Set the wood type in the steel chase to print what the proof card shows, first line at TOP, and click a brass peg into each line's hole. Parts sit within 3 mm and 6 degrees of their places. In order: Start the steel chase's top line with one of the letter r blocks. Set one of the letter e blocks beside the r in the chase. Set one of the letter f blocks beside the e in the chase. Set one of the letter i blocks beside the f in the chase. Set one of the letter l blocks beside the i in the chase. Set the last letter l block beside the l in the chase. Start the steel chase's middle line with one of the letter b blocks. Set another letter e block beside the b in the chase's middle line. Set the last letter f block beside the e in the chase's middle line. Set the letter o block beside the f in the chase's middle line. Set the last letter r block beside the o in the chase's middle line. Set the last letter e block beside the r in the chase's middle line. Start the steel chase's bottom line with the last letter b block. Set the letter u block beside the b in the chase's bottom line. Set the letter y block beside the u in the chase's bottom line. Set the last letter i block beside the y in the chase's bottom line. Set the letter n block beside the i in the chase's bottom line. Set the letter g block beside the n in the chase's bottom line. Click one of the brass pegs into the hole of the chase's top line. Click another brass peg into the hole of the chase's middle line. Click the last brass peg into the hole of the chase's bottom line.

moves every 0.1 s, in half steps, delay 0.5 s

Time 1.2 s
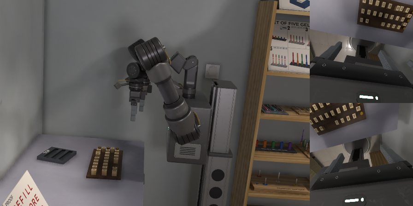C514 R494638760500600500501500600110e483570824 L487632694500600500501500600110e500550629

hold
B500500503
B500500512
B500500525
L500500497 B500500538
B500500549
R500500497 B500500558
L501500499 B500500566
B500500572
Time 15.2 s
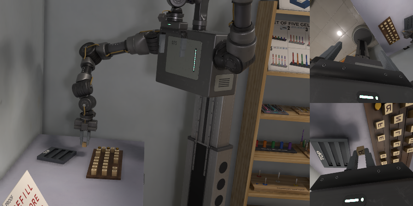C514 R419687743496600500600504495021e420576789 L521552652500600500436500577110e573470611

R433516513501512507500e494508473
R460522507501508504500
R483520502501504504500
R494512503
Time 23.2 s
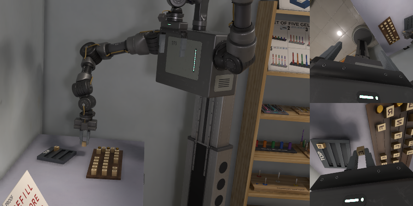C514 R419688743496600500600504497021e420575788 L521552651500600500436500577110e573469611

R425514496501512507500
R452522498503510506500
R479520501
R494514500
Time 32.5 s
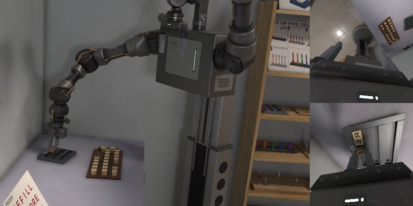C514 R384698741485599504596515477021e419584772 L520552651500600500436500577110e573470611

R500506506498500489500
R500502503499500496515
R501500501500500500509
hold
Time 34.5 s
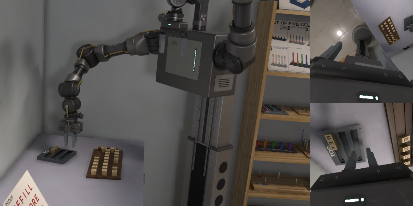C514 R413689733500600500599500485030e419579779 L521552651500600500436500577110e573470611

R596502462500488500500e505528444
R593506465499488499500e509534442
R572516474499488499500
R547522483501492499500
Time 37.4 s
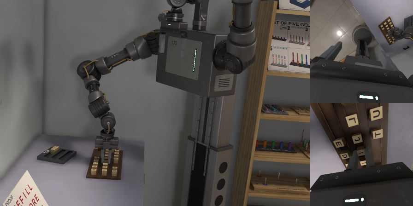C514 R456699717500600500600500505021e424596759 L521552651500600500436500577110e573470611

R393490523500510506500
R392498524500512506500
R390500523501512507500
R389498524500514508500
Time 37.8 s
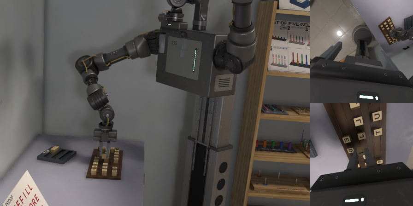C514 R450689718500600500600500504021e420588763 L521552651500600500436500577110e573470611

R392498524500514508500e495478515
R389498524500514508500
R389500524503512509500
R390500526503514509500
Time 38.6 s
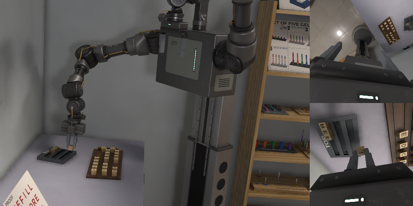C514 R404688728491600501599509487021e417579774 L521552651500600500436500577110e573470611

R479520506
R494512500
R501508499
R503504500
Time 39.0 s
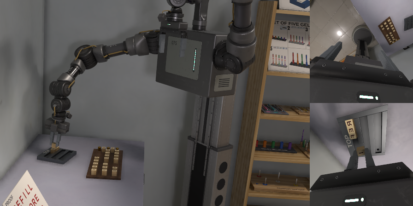C514 R385689733486599503597514478021e417579771 L521552651500600500436500577110e573470611

hold
hold
hold
R501514507
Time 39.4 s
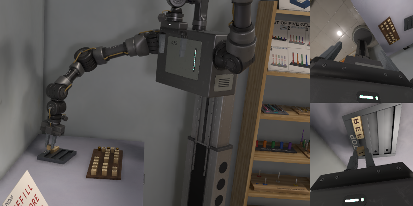C514 R382692733485599504596516477021e418582768 L521552651500600500436500577110e573470611

R504528513
R505528514
R503518509
R504510504
R508504500499500499500
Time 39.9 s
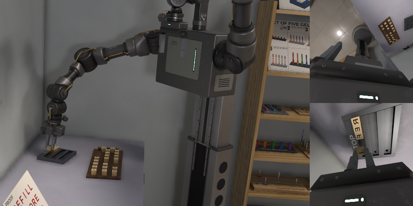C514 R382693734485599504596516477021e418582768 L521552651500600500436500577110e573470611

R507504504497500491500
R504506510495500483500
R502510511495500477500
R501512513495500480500
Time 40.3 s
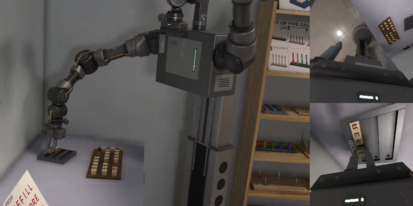C514 R382698736485599504596516476021e419585768 L521552651500600500436500577110e573470611

R501508507498500489500
R500502503499500496515
R499500501500500500510
hold
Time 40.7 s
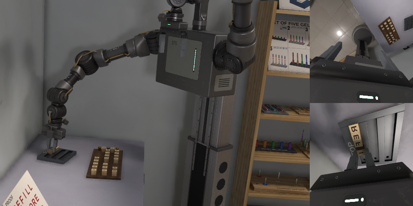C514 R383699737493600502597508476021e419586767 L521552651500600500436500577110e573470611

hold
hold
hold
R501496499
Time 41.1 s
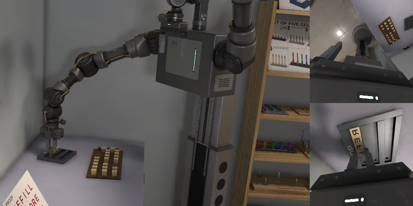C514 R383700738500600500597500476021e420588765 L521552651500600500436500577110e573470611

R501484499
R503470500
R517454501
R537448499
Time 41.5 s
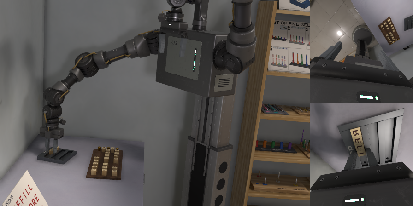C514 R383700739500600500597500476031e420588765 L521552651500600500436500577110e573470611

R567458498501496499500
R589478496501494499500
R602492495500490500500
R602498495499488499500
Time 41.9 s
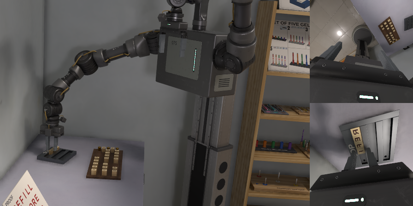C514 R384695738500600500597500476031e418583769 L520552651500600500436500577110e573470611

R602500495499488499500
R601502497499488499500e505502514
R601502497501486499500
R601500497501486499500
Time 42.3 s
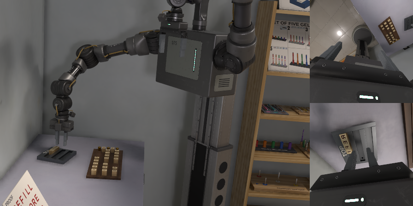C514 R401689738499600500598501480031e419578780 L521552651500600500436500577110e573470611

R605500495500486500500
R601500497499486499500
R601504497499486499500
R595508496501488499500
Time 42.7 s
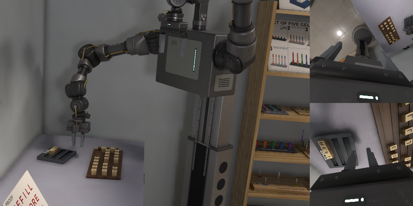C514 R422689737499600500599501489031e420579784 L521552652500600500436500577110e573469611

R575516496501490499500
R550522498500492500500
R524520499
R508514500
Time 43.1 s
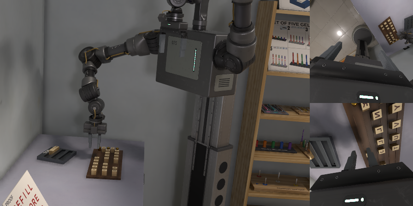C514 R443689736500600500600500499031e421584783 L521552651500600500436500577110e573469611

hold
R500504500
hold
hold
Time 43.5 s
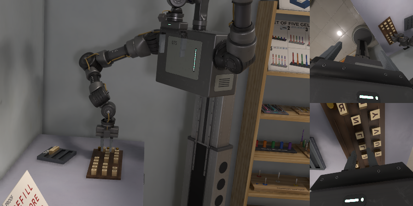C514 R455693736500600500600500505031e423590779 L521552651500600500436500577110e573469611

hold
hold
R499514501
R499528501
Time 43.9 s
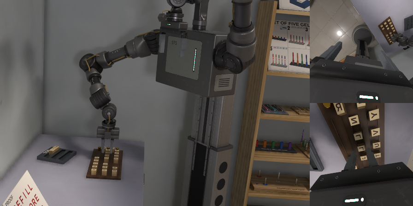C514 R455694736500600500600500505031e423590779 L521552651500600500436500577110e573469611

R501530501
R501522499
R501514499
hold
hold
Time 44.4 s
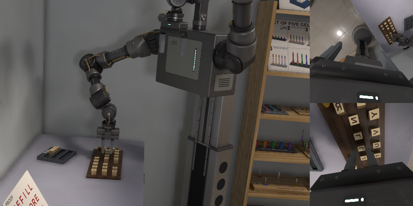C514 R454696736500600500600500505031e424592779 L521552651500600500436500577110e573469611

hold
R500500500500500500469
hold
hold
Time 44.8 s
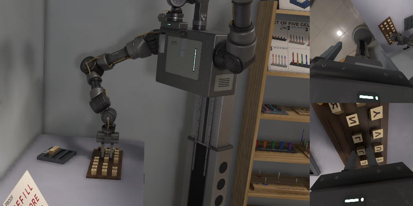C514 R454700736500600500600500505031e425594778 L521552651500600500436500577110e573469611

hold
R501492501
R501478501
R494460500
R482444498e481460504
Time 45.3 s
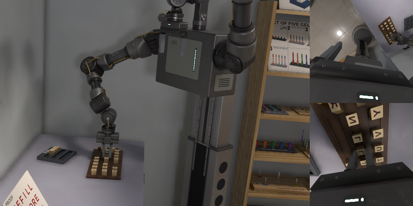C514 R454700736500600500600500505021e425594778 L521552651500600500436500577110e573469611

R458446496
R425464493501504501500
R401482491500508503500
R393494490500510506500
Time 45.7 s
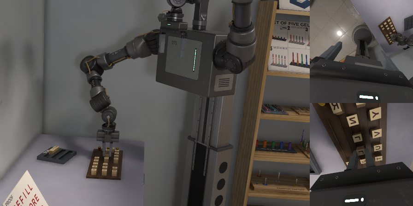C514 R454696736500600500600500505021e424591779 L521552651500600500436500577110e573469611

R391498489500512508500
R390500490500514508500
R390498490500514508500
R393498490501514507500
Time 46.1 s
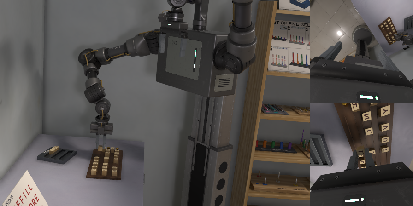C514 R440688735499600500600501502021e421582782 L521552651500600500436500577110e573469611

R390500490503514509500
R390500490503514509500
R394500489500512508500e490496460
R394502489500512508500
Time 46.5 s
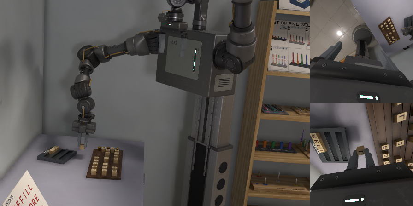C514 R418688733494600500600506493021e419579781 L521552651500600500436500577110e573469611

R414510493501512507500
R441520495501510507500
R466524499
R486518499500502503500
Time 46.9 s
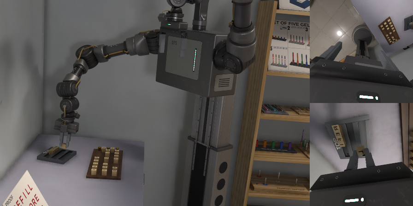C514 R395688730489599502598511483021e418579774 L521552651500600500436500577110e573470611

R497510500
hold
R503502500
hold
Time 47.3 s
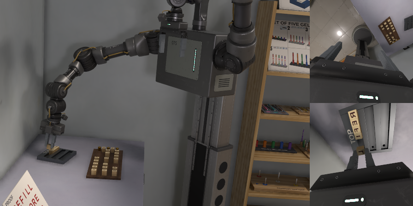C514 R381691729485599503596515477021e417582765 L521552651500600500436500577110e573470611

hold
hold
R503514506
R504528510
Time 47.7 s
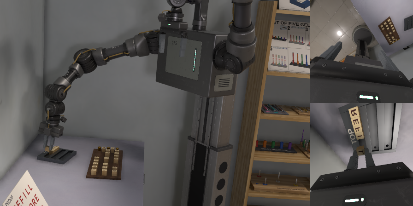C514 R381692729485599503596516476021e418583765 L521552651500600500436500577110e573470611

R502528511
R503518509
R507510504
R508504503501500499500
R505502506497500491500
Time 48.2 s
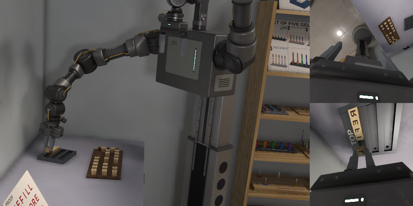C514 R381695730485599503596516476021e418585764 L521552651500600500436500577110e573470611

R503506509495500483500
R502512514497500479500
R501512513496500481500
R500506506498500489500
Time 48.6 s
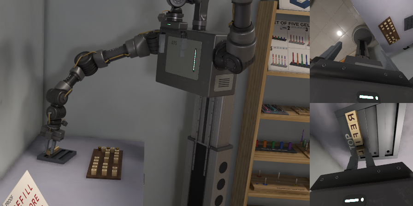C514 R382698732485599504596516476021e419586765 L521552651500600500436500577110e573470611

R499502501499500496515
R500500500500500497510
R500500500500500500500
hold
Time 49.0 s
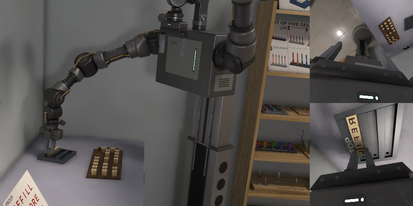C514 R382700734498600501597502476021e420588761 L521552651500600500436500577110e573470611

R500498500
R500484500
R503468500
R517454503
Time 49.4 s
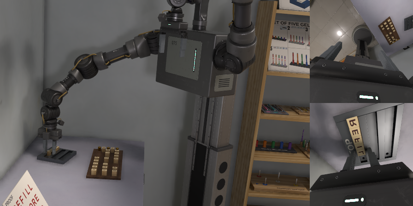C514 R382700734500600500597500476031e420589759 L521552651500600500436500577110e573470611

R538448508
R566458512500496500500
R589478513500494500500
R601494515500490497500
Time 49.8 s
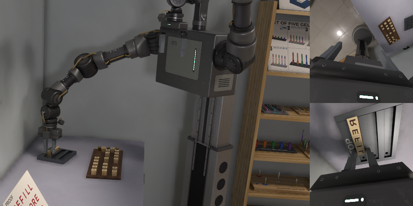C514 R382697734500600500597500476031e419586762 L521552651500600500436500577110e573470611

R603498517500488497500
R603500517499488499500
R606502517500488500500
R603500517500486500500
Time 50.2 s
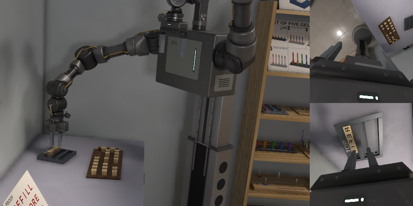C514 R394689736499600500598501478031e418579776 L521552652500600500436500577110e573470611

R603500517500486497500
R603500517500486497500e508506514
R604502515500486500500
R601502515500486500500
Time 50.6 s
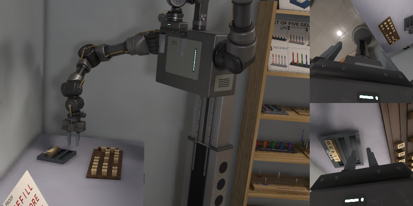C514 R416689739499600500599501487031e421579786 L521552651500600500436500577110e573470611

R596506515500488500500
R575516513501490499500
R549524509500492497500
R523522504499496499500
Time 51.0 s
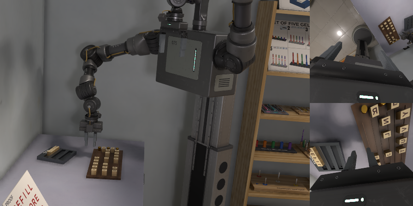C514 R438689743500600500600500497031e423581790 L521552651500600500436500577110e573469611

R508514500
hold
R500502500
hold
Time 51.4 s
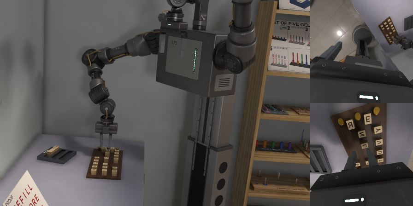C514 R453692745500600500600500505031e425586789 L521552651500600500436500577110e573469611

hold
hold
R500516500
R499530501
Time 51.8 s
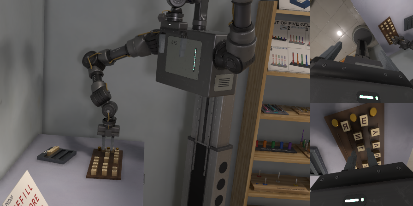C514 R454694745500600500600500505031e425588789 L521552651500600500436500577110e573469611

R500530500
R500522500
R500514500
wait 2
R500500500500500500469
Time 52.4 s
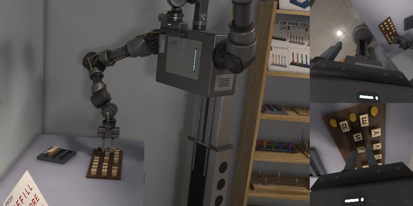C514 R454698746500600500600500505031e426590789 L521552651500600500436500577110e573469611

hold
hold
hold
R500498500
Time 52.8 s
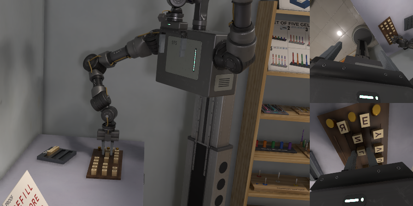C514 R454700745500600500600500505031e427591788 L521552651500600500436500577110e573469611

R500486500
R499468499
R490450498
R475442493
